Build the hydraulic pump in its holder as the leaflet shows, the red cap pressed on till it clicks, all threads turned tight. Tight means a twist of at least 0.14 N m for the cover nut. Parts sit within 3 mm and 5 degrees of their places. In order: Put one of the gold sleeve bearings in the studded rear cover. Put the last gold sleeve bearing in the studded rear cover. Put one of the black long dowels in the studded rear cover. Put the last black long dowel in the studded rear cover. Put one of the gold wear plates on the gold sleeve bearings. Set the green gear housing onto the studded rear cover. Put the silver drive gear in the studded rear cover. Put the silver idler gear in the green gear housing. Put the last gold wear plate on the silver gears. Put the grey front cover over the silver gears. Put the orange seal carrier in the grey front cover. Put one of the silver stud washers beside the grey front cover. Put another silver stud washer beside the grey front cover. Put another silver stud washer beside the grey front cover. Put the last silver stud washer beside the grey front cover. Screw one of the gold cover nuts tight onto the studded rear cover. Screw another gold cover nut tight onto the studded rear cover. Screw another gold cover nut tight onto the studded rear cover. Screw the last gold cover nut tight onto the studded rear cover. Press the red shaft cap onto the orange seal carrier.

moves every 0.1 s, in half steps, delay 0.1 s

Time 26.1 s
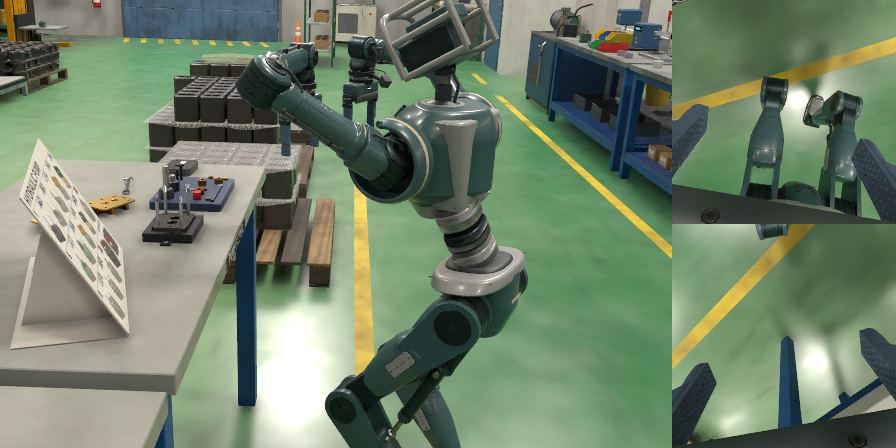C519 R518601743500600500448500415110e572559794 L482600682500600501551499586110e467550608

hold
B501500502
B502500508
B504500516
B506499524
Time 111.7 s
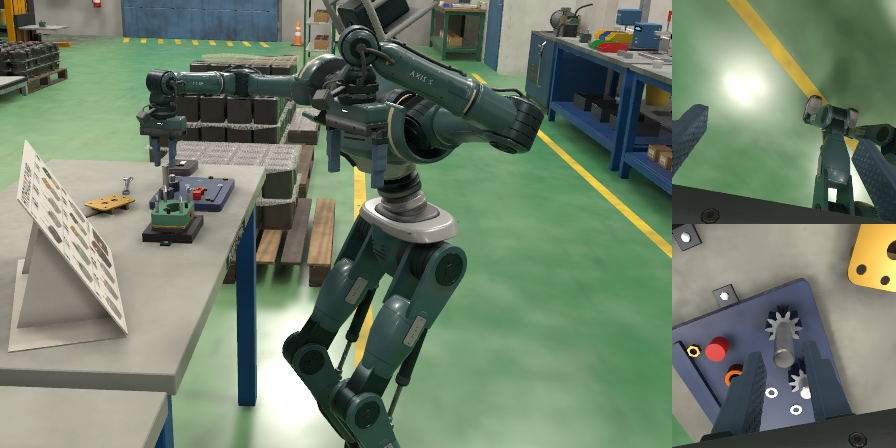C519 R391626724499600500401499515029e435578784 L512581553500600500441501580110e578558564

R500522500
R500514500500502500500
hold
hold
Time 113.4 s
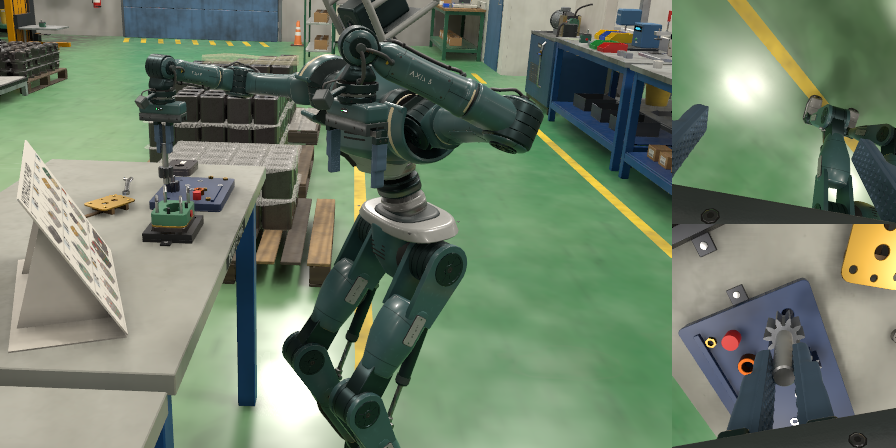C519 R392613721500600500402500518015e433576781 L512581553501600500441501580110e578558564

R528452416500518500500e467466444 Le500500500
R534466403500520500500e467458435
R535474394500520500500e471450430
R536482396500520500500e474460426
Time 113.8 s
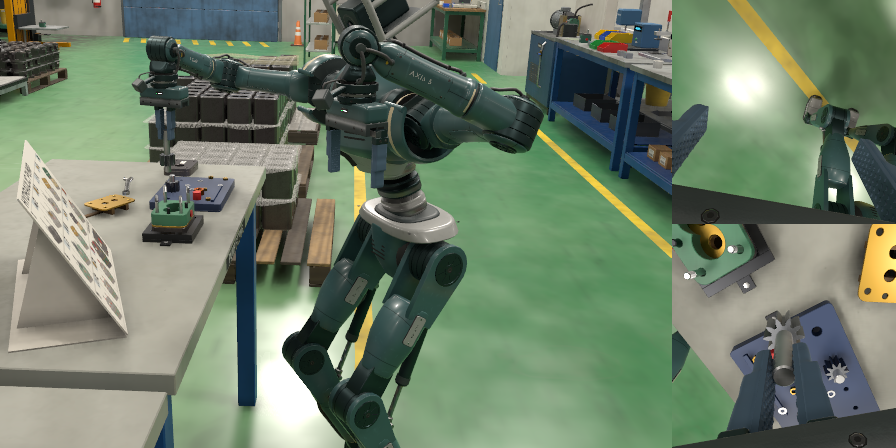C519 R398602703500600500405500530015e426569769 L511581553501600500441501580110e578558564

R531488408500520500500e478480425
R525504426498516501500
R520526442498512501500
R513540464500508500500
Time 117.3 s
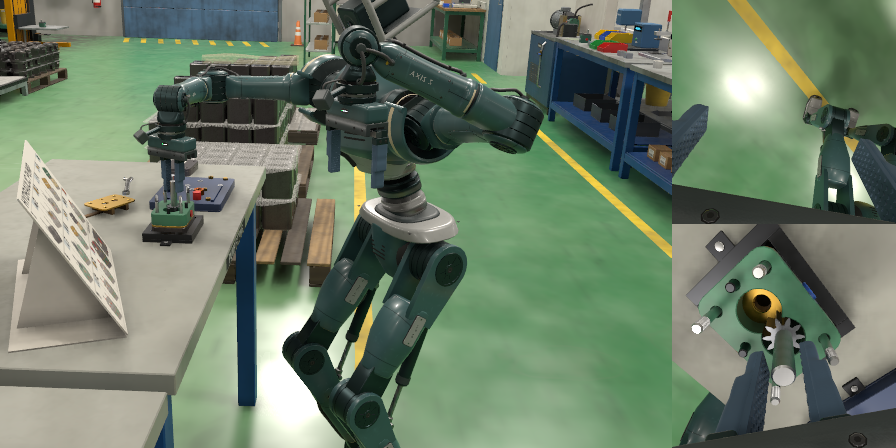C519 R406627677499600500412500547025e420575752 L512581553501600500441501580110e578558564

R501468502
R498450511500498500500
R493442524500498500503
R490452544500498500500
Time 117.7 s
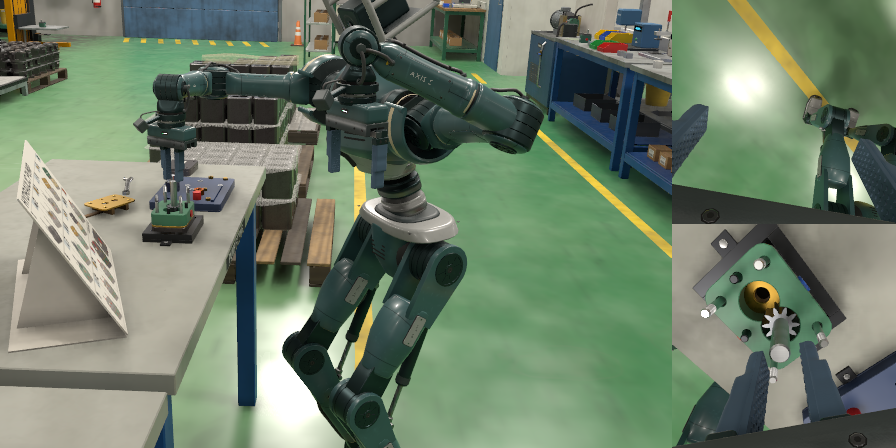C519 R406619679500600500411500546025e420573752 L512581553501600500441501580110e578558564

R484474563500498500500
R480500581500496500500e523498572
R477522597500496500500e534502584
R475536604501496497500
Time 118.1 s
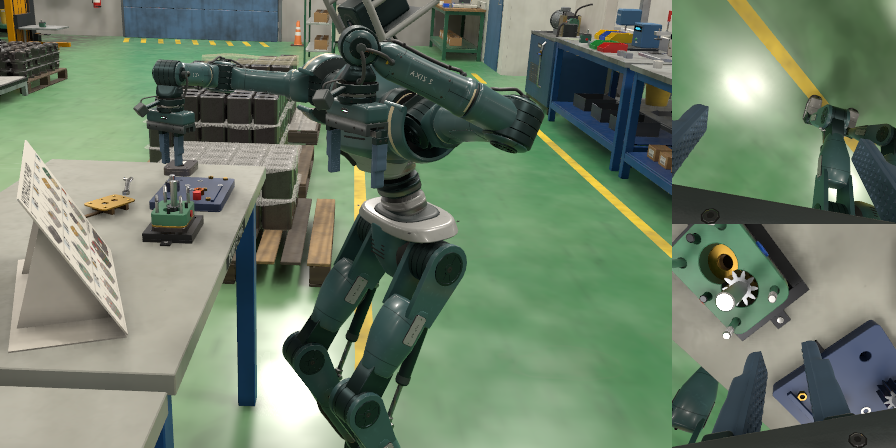C519 R402615694499600499410499544028e423571764 L511581553501600500441501580110e578558564

R474538607501494497500
R474538607500494500500
R476538606500496500500
R476536600500496500500
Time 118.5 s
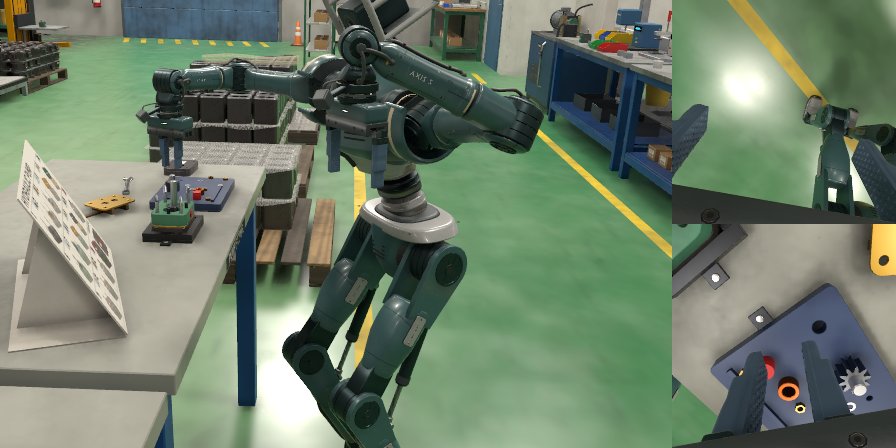C519 R397624718500600500409500541028e433573782 L512581553500600500441500580110e578558564

R477532591500496500500
R482526574
R485522560501498502500
R491514539
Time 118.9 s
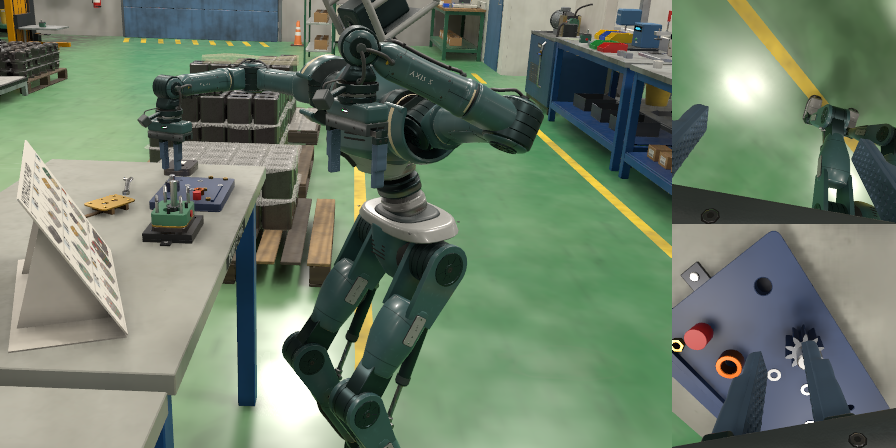C519 R392630737500600499408500539028e442574792 L512581553500600500441500580110e578558564

R493508524
R497504510
hold
R500500500
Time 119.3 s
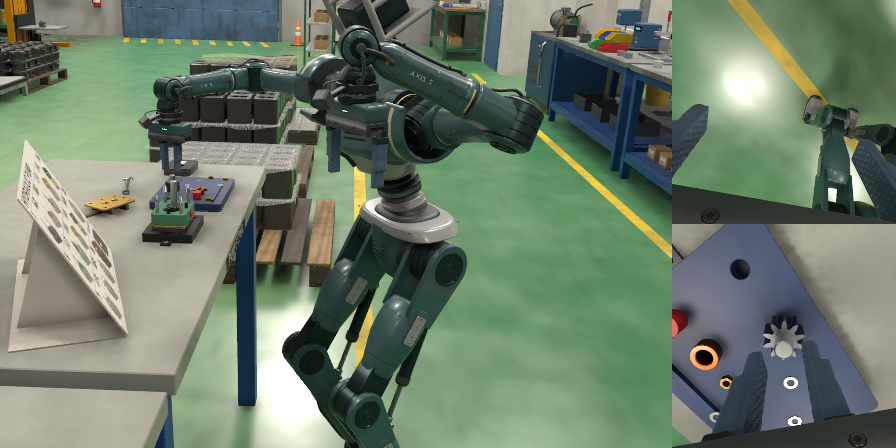C519 R391632741499600500407500538028e445574795 L512581553501600500441501580110e578558564

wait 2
R500506500500498500500
R500512500
R500522500
R499530498
R499526498
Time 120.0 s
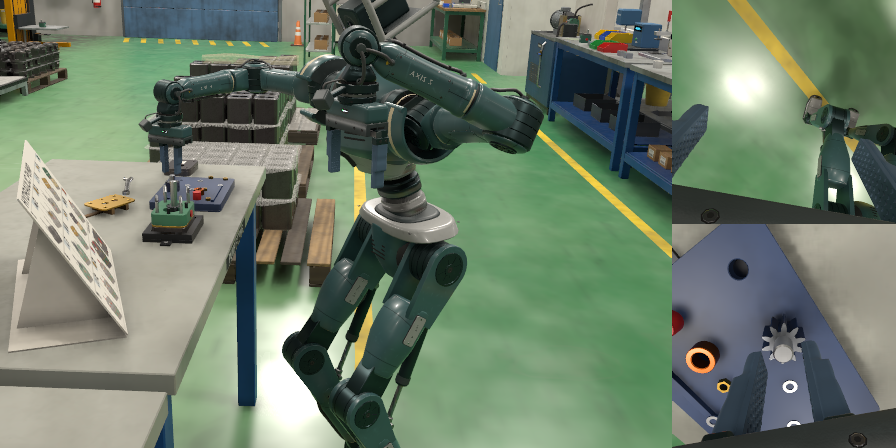C519 R391635741499600500407499537028e445575795 L512581553500600500441501580110e578558564

R500516500
R500508500
hold
hold
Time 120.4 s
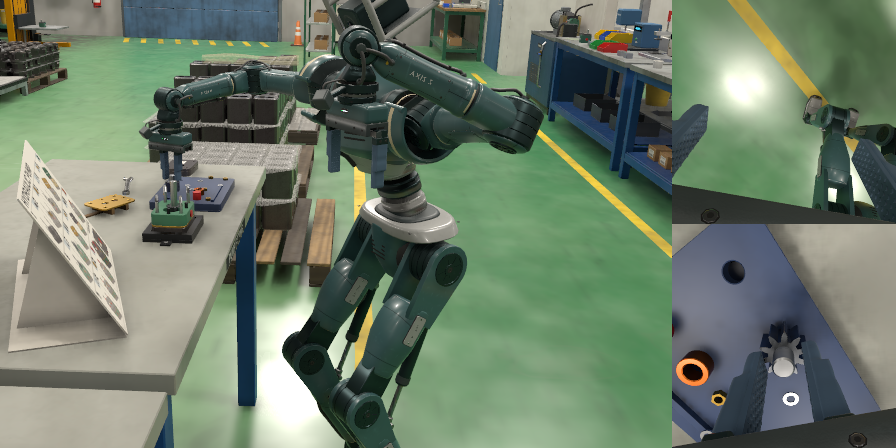C519 R391639741499600500407500537028e445575794 L512581553500600500441501580110e578558564

R500500500500500500472
hold
hold
hold
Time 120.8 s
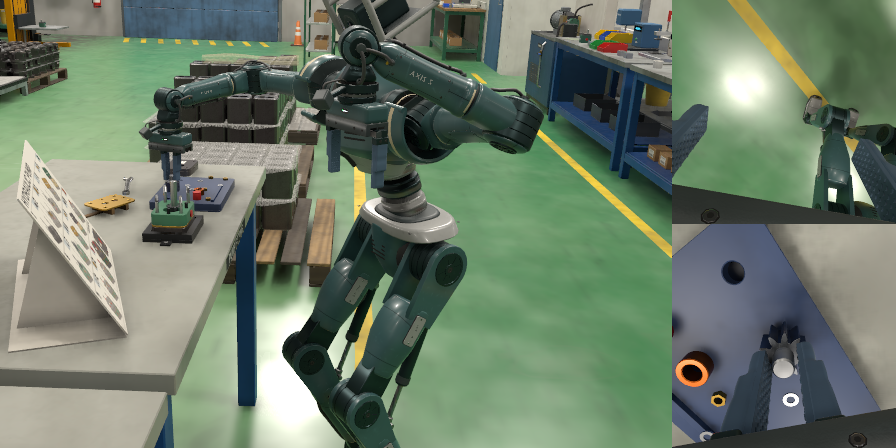C519 R391639741499600500407500537017e445575794 L512581553500600500441501580110e578558564

hold
hold
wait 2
R500482500
R500460500
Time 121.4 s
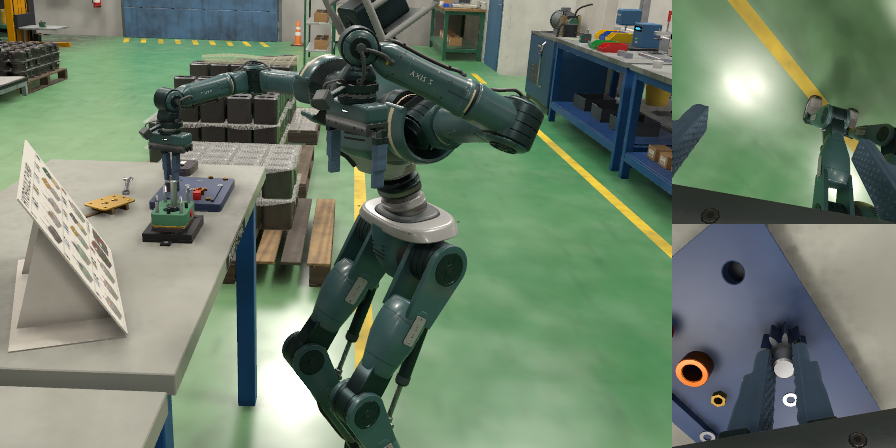C519 R391639741500600500407500537015e445575794 L511581553501600500441501580110e578558564

R502430493
R504408486
R508408468
R511418447e471482472 Le500498500
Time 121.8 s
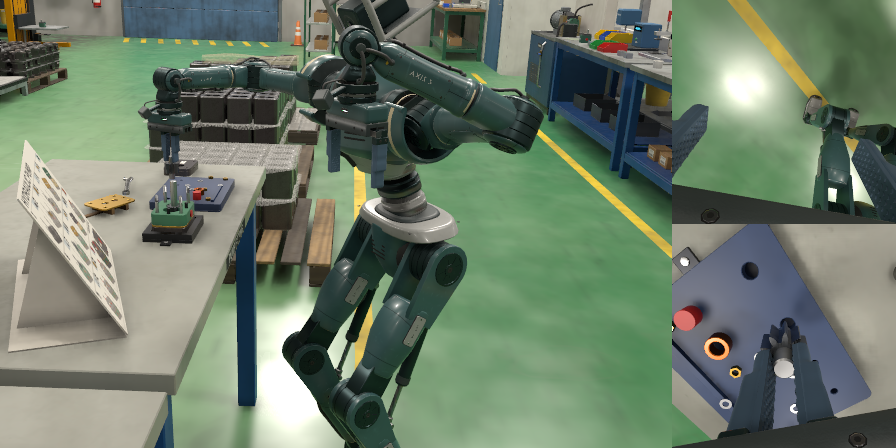C519 R392623739499600500407499537015e444574794 L511581553501600500441501580110e578558564

R515438423e459480457
R520454402500498500500
R525466390
R525470383
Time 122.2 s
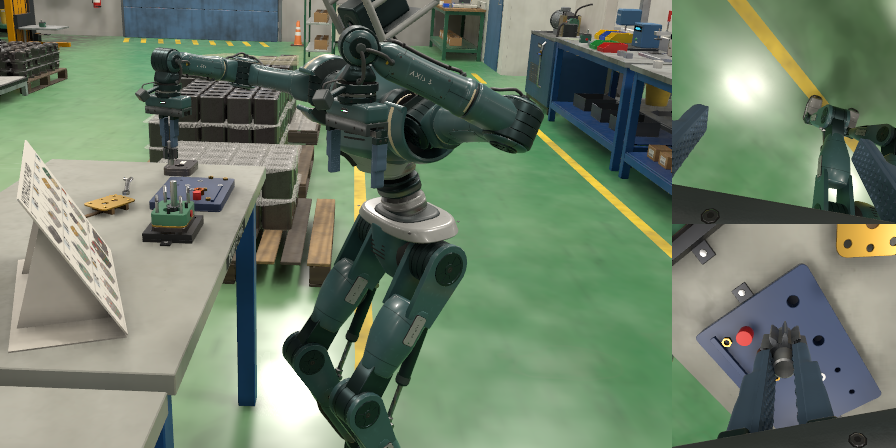C519 R395610721500600500407500536015e436570785 L511581553501600500441501580110e578558564

R524472381500500500500
R524472381500498500500
R524472381
R523476386e469476401
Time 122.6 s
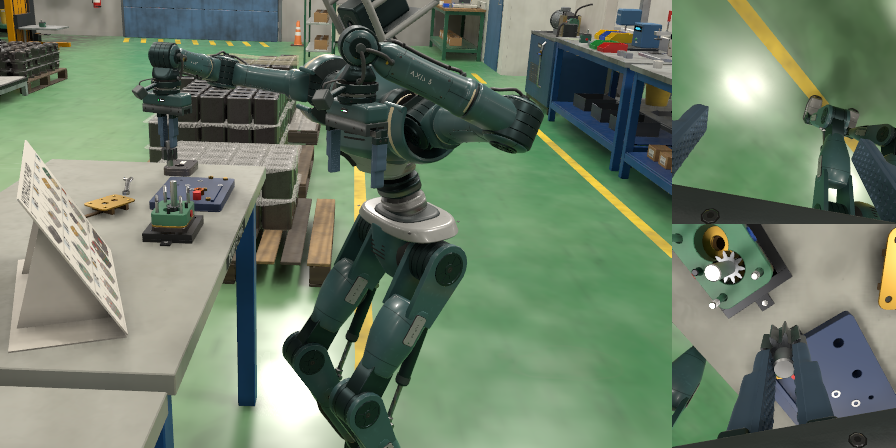C519 R401604694500600500407500536015e425568767 L511581553501600500441501580110e578558564

R522488399
R519502415
R512524438
R509544459500498500500
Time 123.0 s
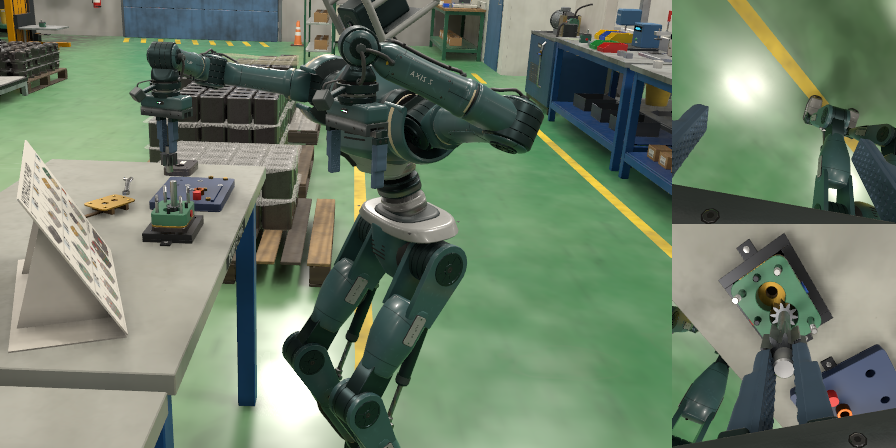C519 R405603673500600500407500535015e419565747 L512581553501600500441501580110e578558564

R503560480
R501564491
R502558499
R501546502
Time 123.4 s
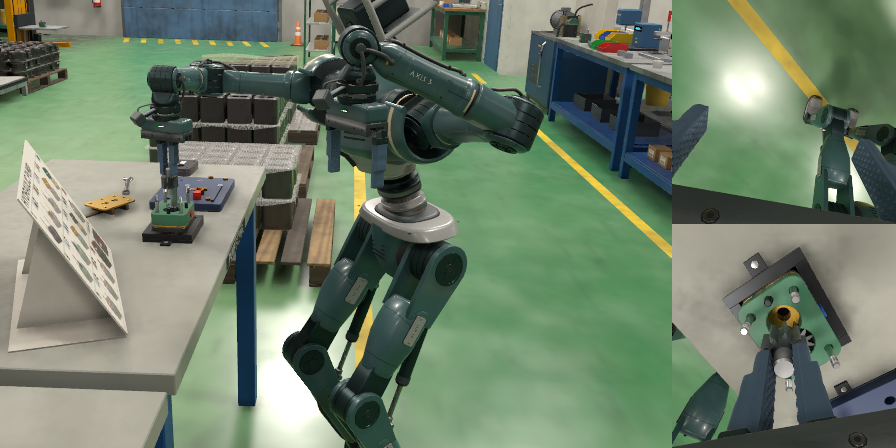C519 R406616669500600500406500535015e419570742 L511581553501600500441501580110e578558564

R498530501
R500516500
R500506500
hold
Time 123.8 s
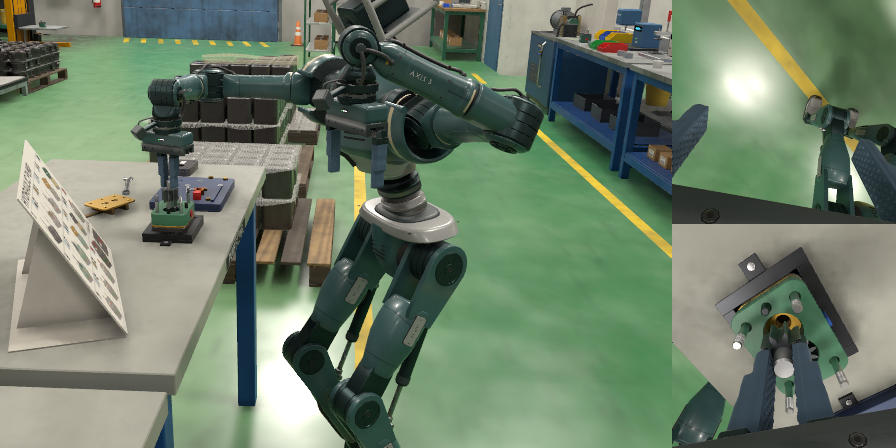C519 R406623669500600500406500535015e418573743 L511581553501600500441501580110e578558564

hold
hold
R500502500
R502506499
R503512501498502501500
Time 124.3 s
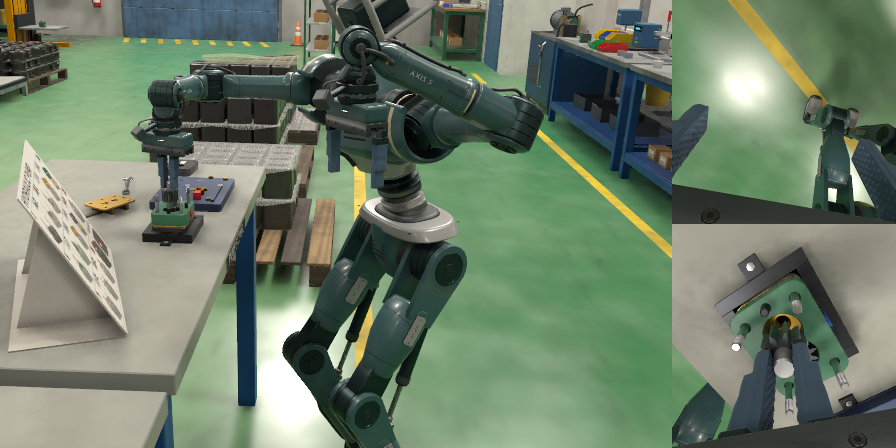C519 R406623669500600500406500535015e418574743 L511581553501600500441501580110e578558564

R503516501
R503518501
R500518500
R500520500
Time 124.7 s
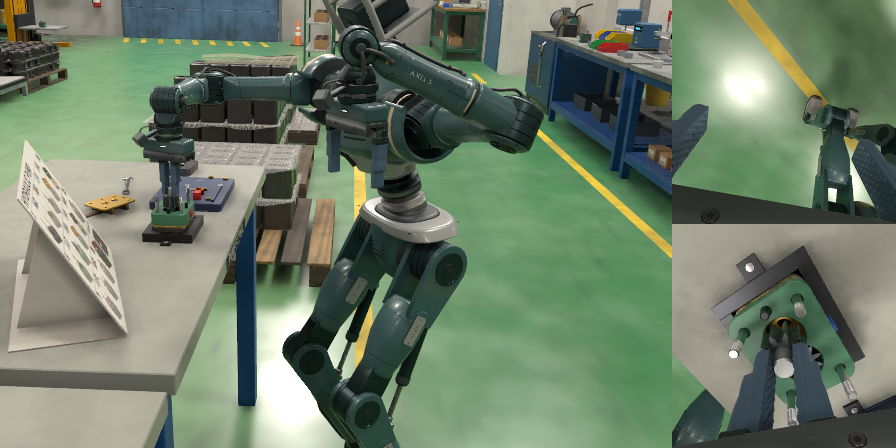C519 R406627669500600499407500536015e419575744 L511581553501600500441501580110e578558564

R500524500
R500528500
R500528500
R500520500
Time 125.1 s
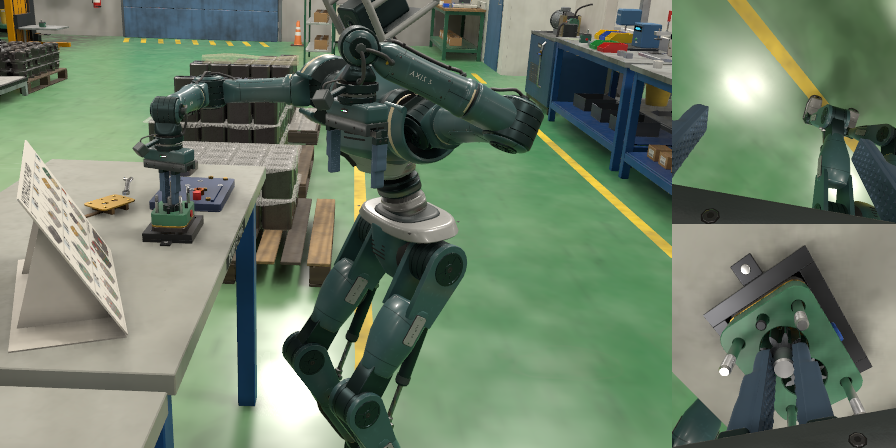C519 R406633669500600499407500536015e419578744 L511581553501600500441501580110e578558564

R500512500
hold
hold
hold
R500500500500500500510
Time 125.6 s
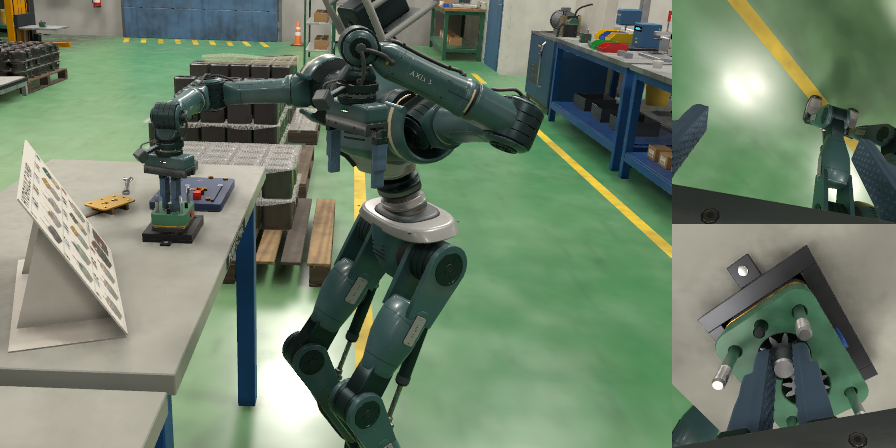C519 R406636669500600499407500536015e419579744 L511581553501600500441501580110e578558564

R500500500500500500509
hold
hold
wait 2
R500484500
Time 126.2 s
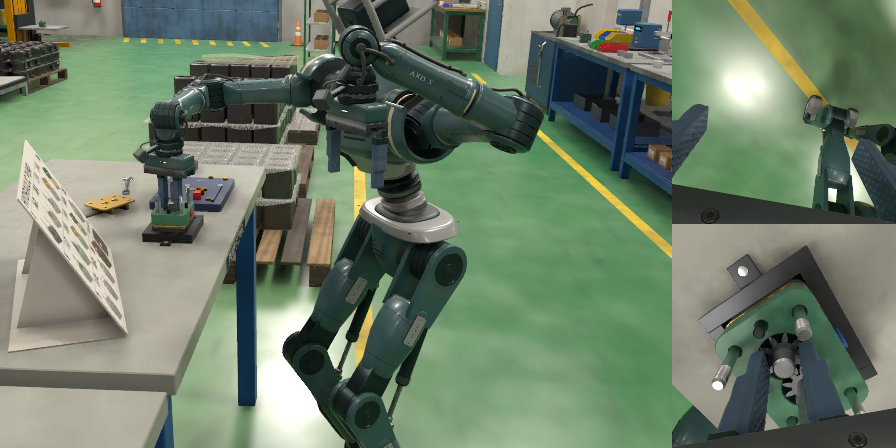C519 R406636669500600499407500536024e419579744 L512581553501600500441501580110e578558564

R501466502500504500500
R494448506500512500500
R487438511500524500540
R478448521500544500540
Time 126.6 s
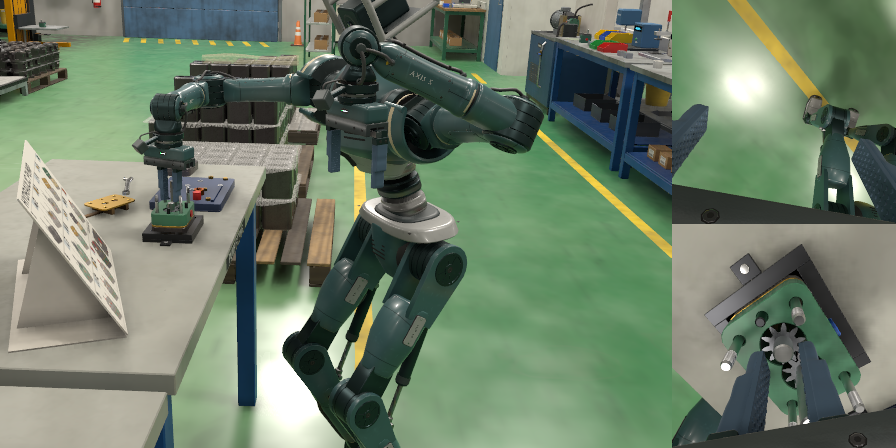C519 R406629669500600499408500539024e419577744 L512581553500600500441501580110e578558564

R468470528500562500540
R458496536499578498540
R449514543499592498540
R448524546500598500540e504500528
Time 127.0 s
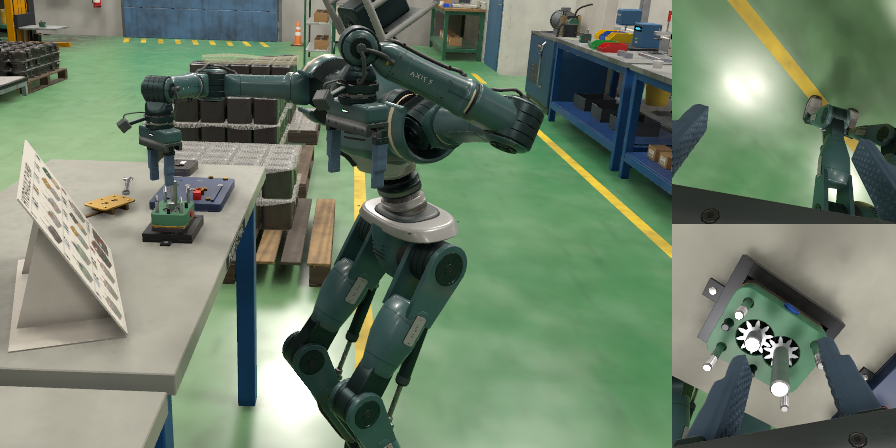C519 R399622676500600499435501576056e419574748 L512581553500600500441501580110e578558564

R444526547502604499533e507504525
R444526547500604500500e505512521
R444528547500602500500e503510516
R444530547500602500500e502508512
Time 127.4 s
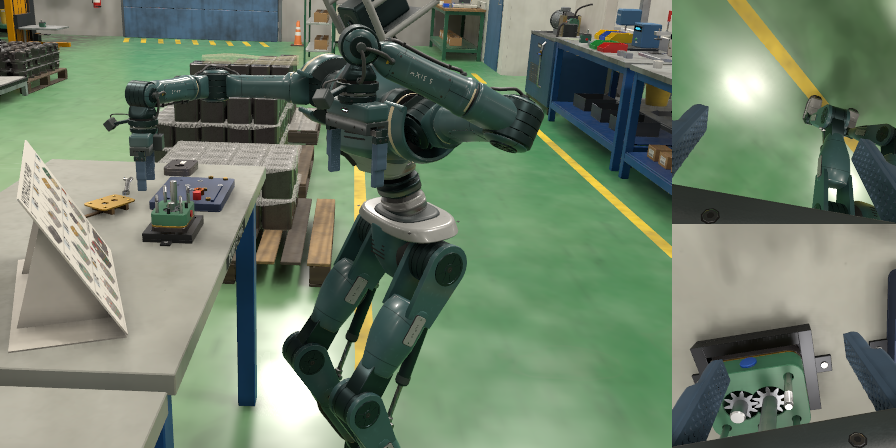C519 R387627686500600499506501600092e420575754 L511580553500600500441501580110e578558564

R446526545500604500500
R444526547500604500500
R444526547500604500500
R446528546500604500500
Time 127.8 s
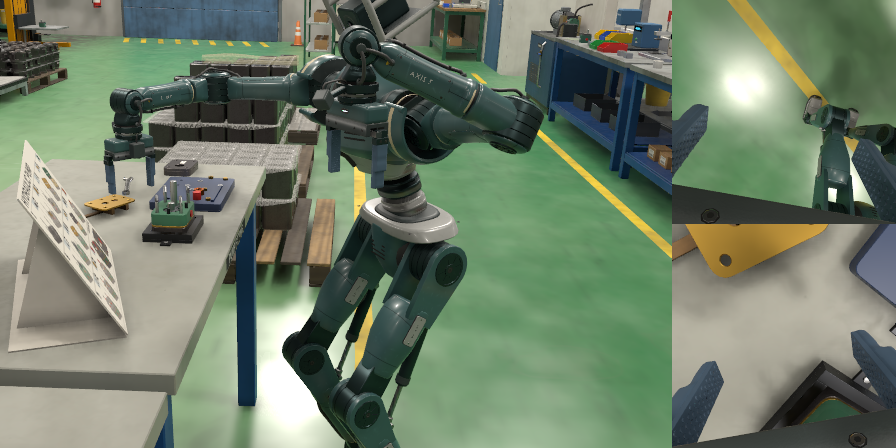C519 R375634696500600500575500566098e421577756 L512581553500600500441500580110e578558564

R446528546500602500500
R448526544500596500500
R451524541502590499500
R459518534500574500500
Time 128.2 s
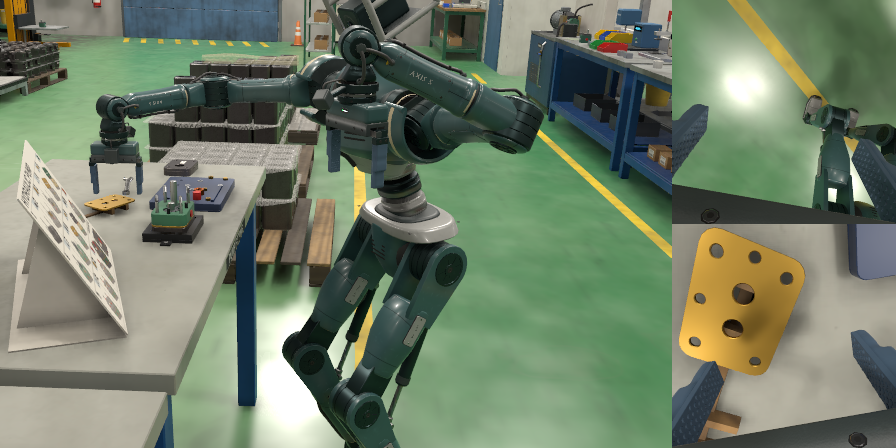C519 R363640707500600500600500495098e421580755 L512581553500600500441501580110e578558564

R469514526500558500500
R481510517501540502500
R488506508501524502500
R493502505500510500500
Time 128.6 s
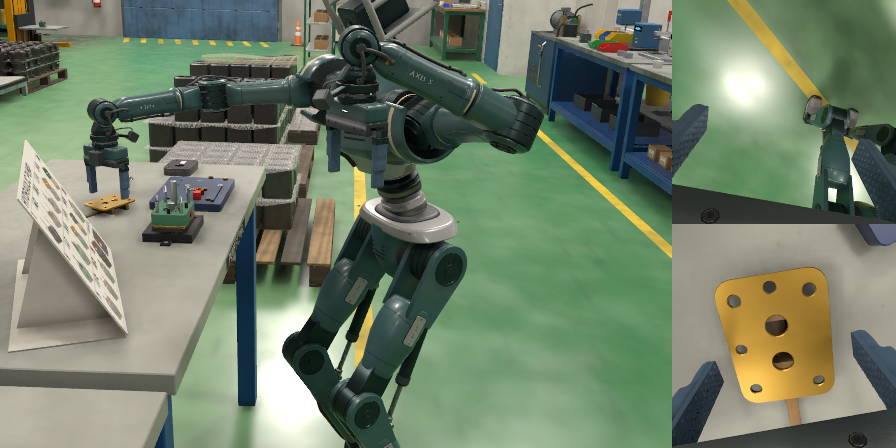C519 R356643713500600500587500451098e420582752 L511581553500600500441501580110e578558564

hold
hold
hold
R503502501
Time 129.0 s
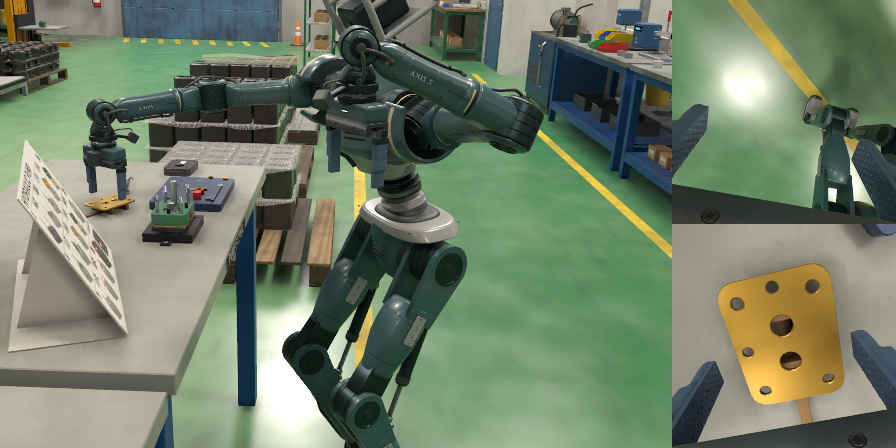C519 R356643713500600500585500447098e420582751 L512581553500600500441501580110e578558564

R503508501
R505514502
R505518502
R504518501
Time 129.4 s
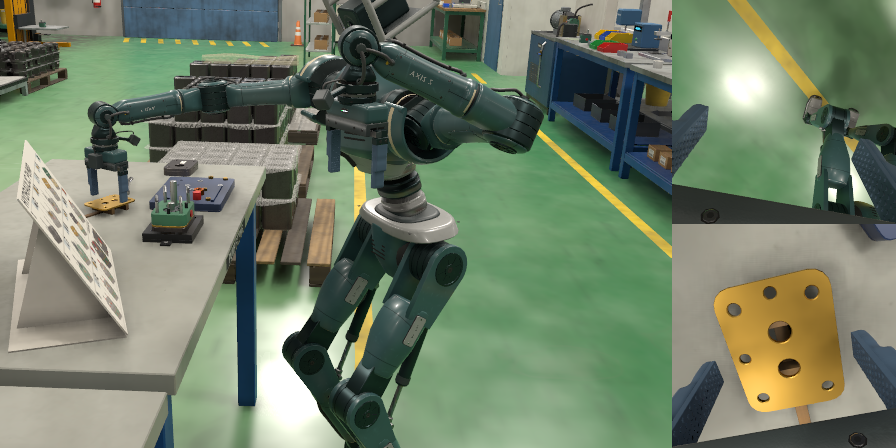C519 R356646714500600500585500447098e420582752 L512581553501600500441501580110e578558564

R502514499
R500508500
hold
hold
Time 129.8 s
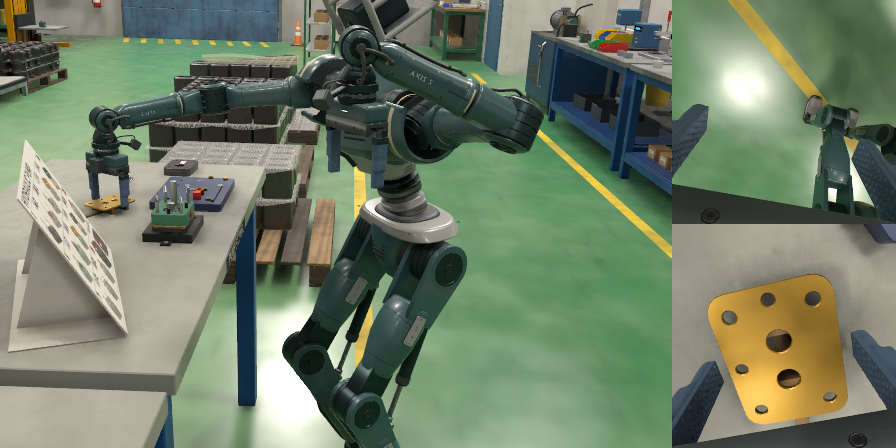C519 R357648714500600500585500447098e421584752 L512581553501600500441501580110e578558564

R500500500500500500460
R500500500500500500460
R500500500500500500460
R500500500500500500460
R500500500500500500490
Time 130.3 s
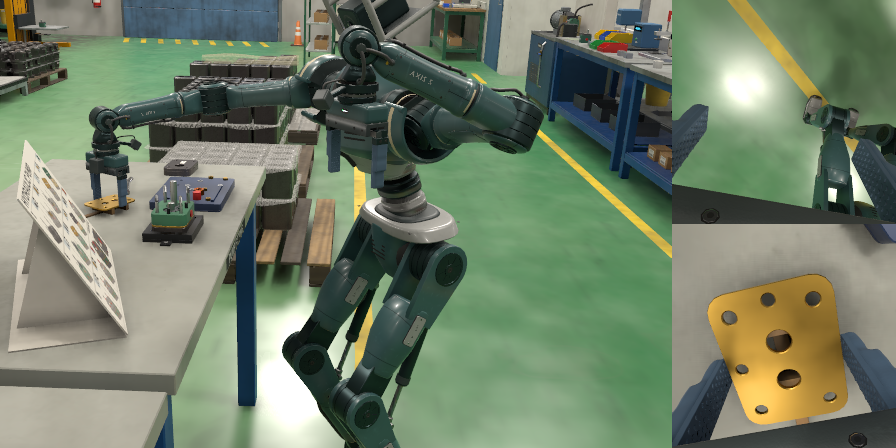C519 R357648714500600500585500447084e421584752 L512581553500600500441501580110e578558564

R500500500500500500490
R500500500500500500490
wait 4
R502486499500496500500
R503472497500490500500
R507452491500478500500
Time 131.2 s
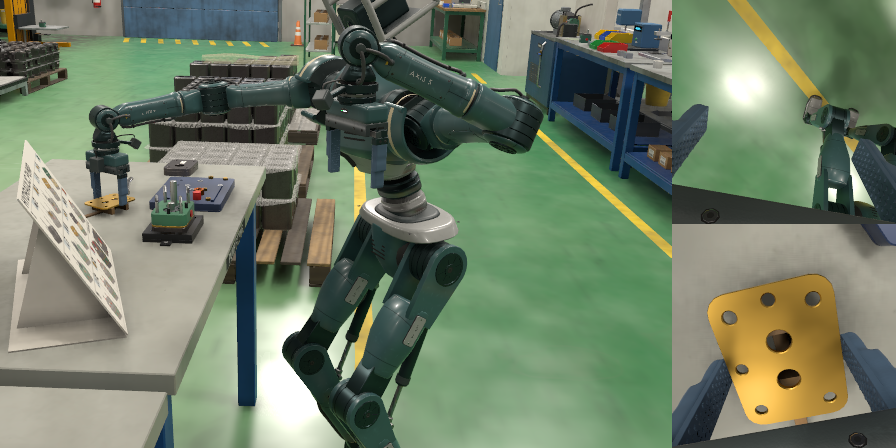C519 R357647714500600500586500449084e421583753 L511581553501600500441501580110e578558564

R514440486500462500500
R519442481500442500500
R523454475500424500500
R527468469500412500500
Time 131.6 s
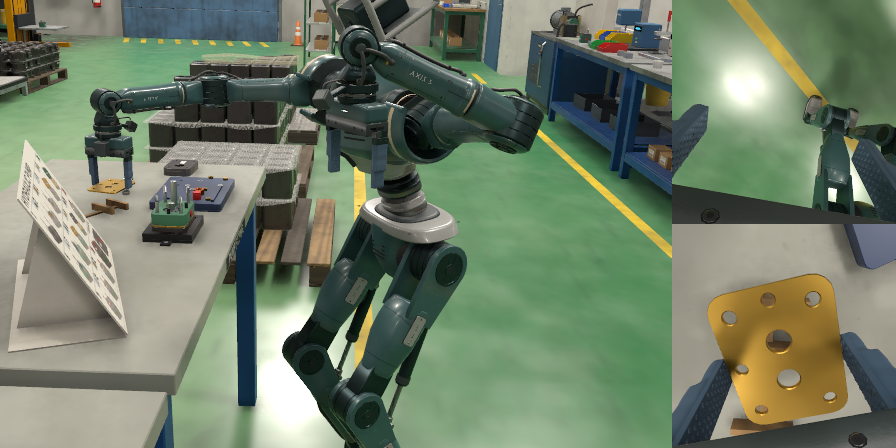C519 R360635710500600500599500483084e421579755 L512581553501600500441501580110e578558564

R530476466500404500500
R532480463500398500500
R532480465500398500500
R530480466500398500500e499484498
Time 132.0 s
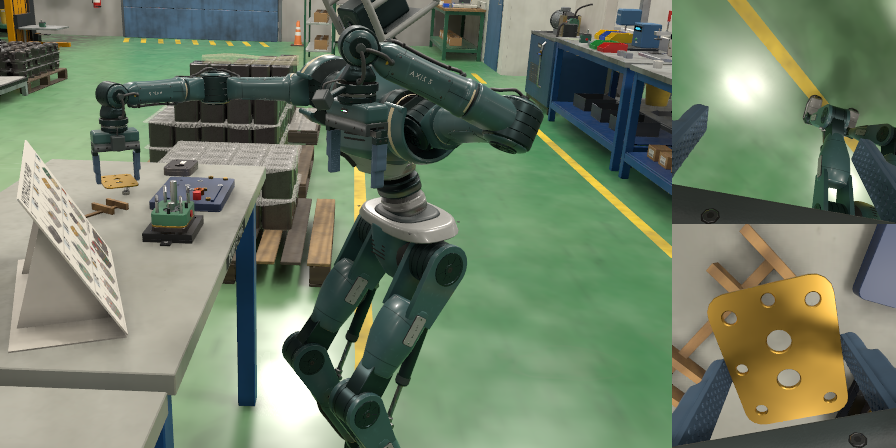C519 R367630703500600500584499554084e421577755 L511581553501600500441501580110e578558564

R530480466500398500500
R532480463500400500500
R532480463500400500500
R530478466500398500500
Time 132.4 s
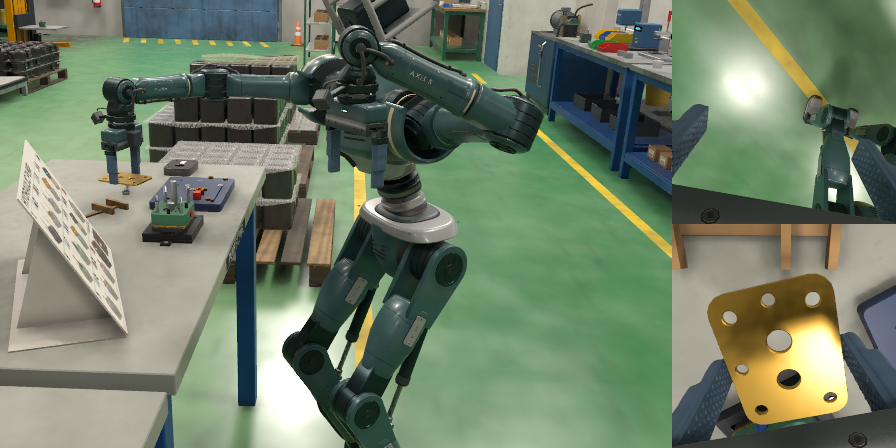C519 R373626695500600501522499598084e420574754 L511581553501600500441501580110e578558564

R531478468500398500500
R532480465498398501500
R532480463499400498500
R530480466500402500500
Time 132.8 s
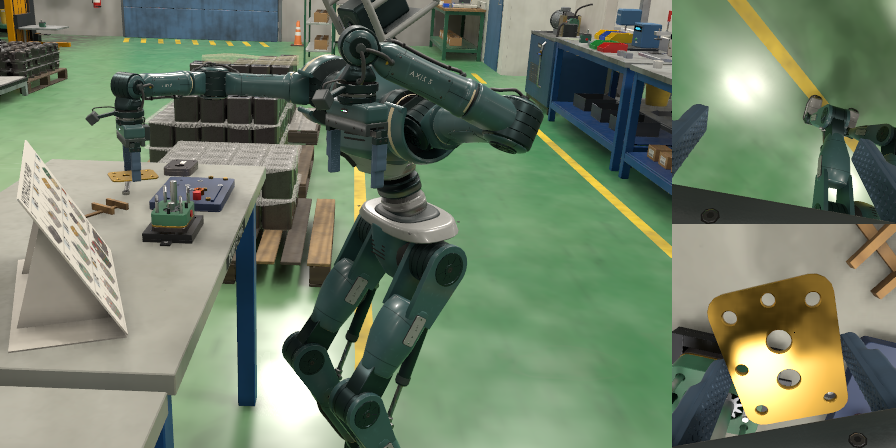C519 R380622687499600500448500585084e420573752 L511581553501600500441501580110e578558564

R529480467500406500500
R526482472500414500500
R521484476500428500500
R517488481500442500500
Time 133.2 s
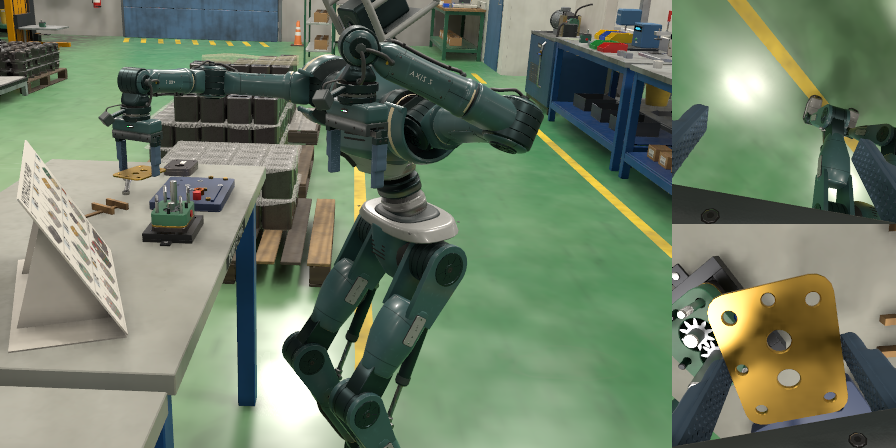C519 R386618680500600500406500533084e419572748 L511581553501600500441501580110e578558564

R514492485500456500500
R509494490500470500500
R504494494500482500500
R503496497500492500500
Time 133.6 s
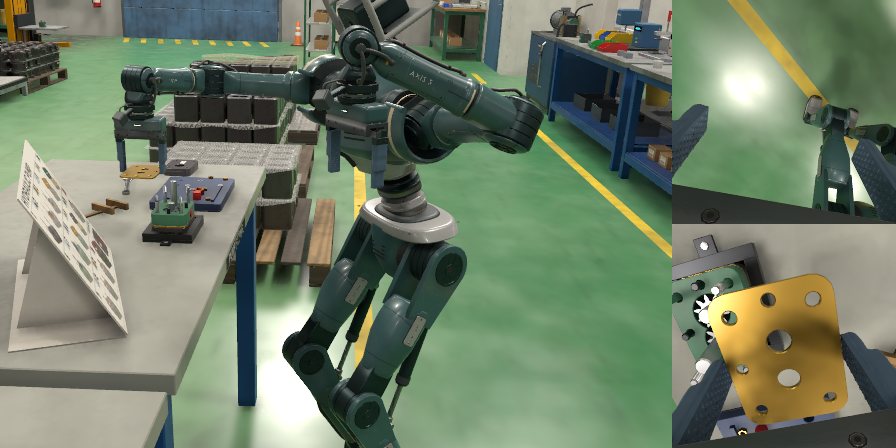C519 R389616677500600500400500504084e419571746 L511581553501600500441501580110e578558564

hold
R500498500
hold
R502498499
R510500499
R520502497e500496506
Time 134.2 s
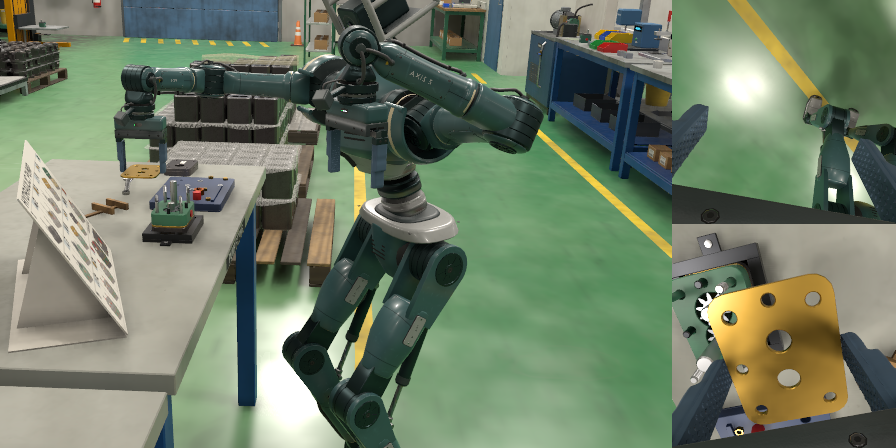C519 R389616677500600500400500502084e419571746 L511581553501600500441501580110e578558564

R536504494e502496506
R553506488
R559508488
R555506487
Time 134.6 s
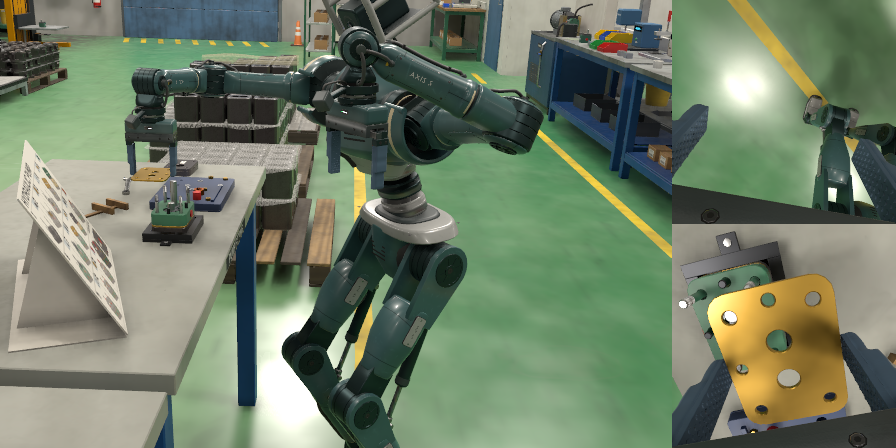C519 R397618675499600500400499502084e419571747 L512581553501600500441501580110e578559564

R542514492
R526516495
R512518498
R504524499
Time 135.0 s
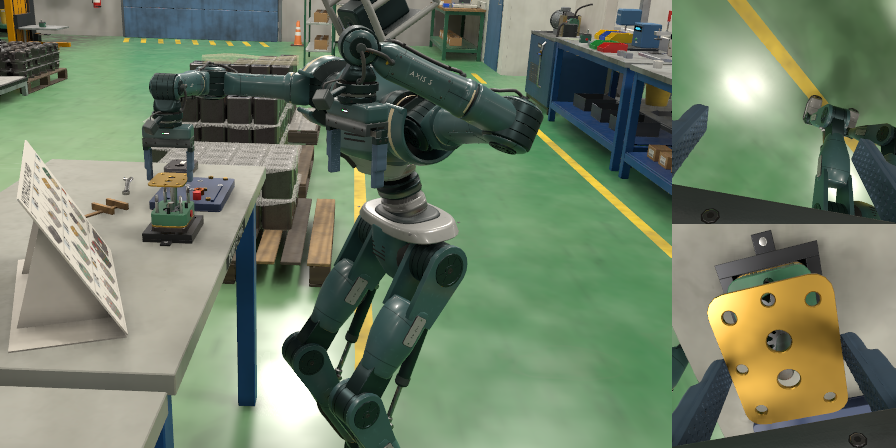C519 R406620673499600500400499502084e419572747 L511581553501600500441501580110e578558564

R500530500
R500534500
R500534500
R500534500
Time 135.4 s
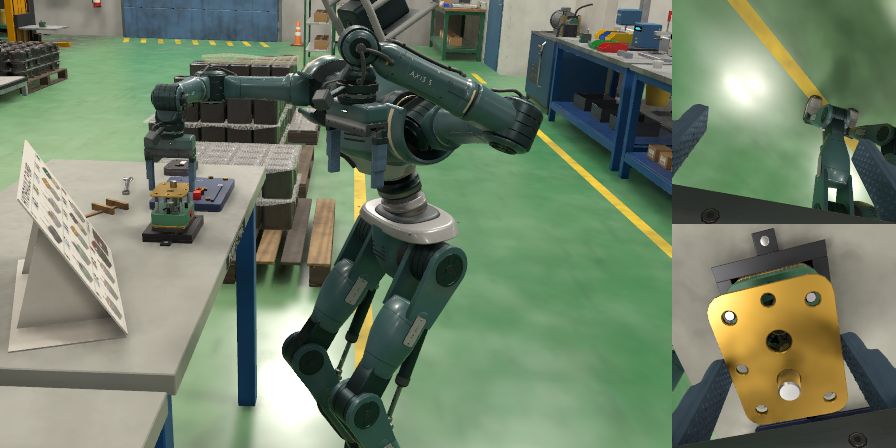C519 R406627673500600500400500502084e419575748 L511581553501600500441501580110e578558564

R500532500
R500532500
R500522500
R500512500
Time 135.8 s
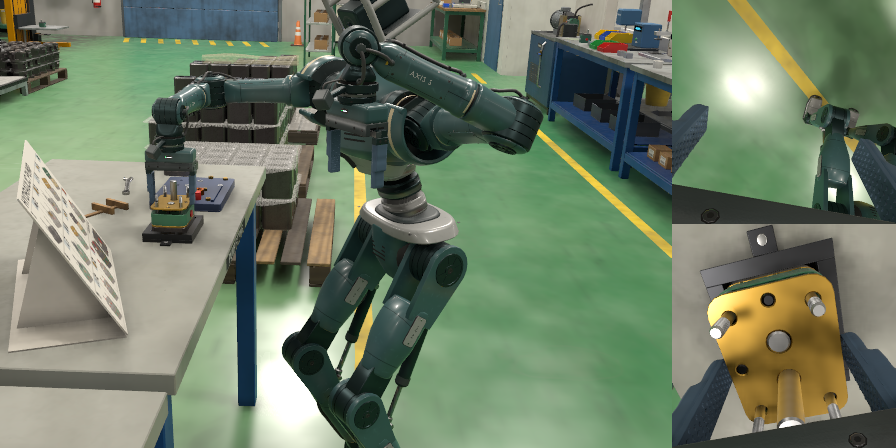C519 R406635673500600500400500502084e419579748 L511581553501600500441501580110e578558564

R500504500
hold
hold
R500502500500500500510
